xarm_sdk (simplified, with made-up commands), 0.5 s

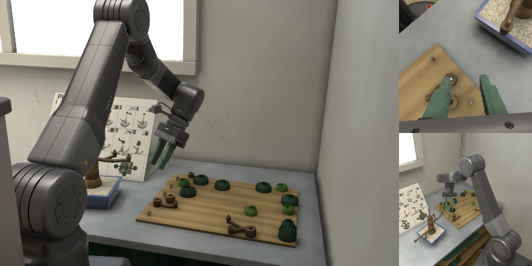R 539 -123 131, -34 40 -85, 76 65 0, 36. Base. Camera -518 -308 555, 95 5 -29, 6 -100 2
arm.set_servo_cartesian([538.9, -123.1, 130.9, 180.0, -31.9, 130.7])
arm.set_gripper_position(278)
base.move(0.0, 0.0, 0.0)

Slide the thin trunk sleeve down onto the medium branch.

arm.set_servo_cartesian([525.8, -166.0, 88.1, 180.1, -31.9, 130.5])
base.move(-0.1, 0.0, 0.0)
